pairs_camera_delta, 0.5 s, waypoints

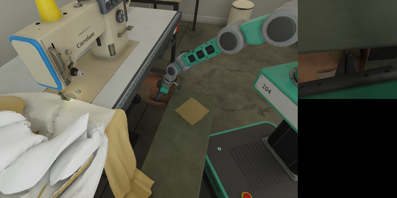R 54 -7 1161, -33 60 73, -19 72 -67, 2. Camera 1211, -5 -69 -73

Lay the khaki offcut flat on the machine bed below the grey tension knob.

position x=+24 y=-88 z=-143 rotation rx=+2.1 ry=-6.3 rz=+7.5 grip=-2
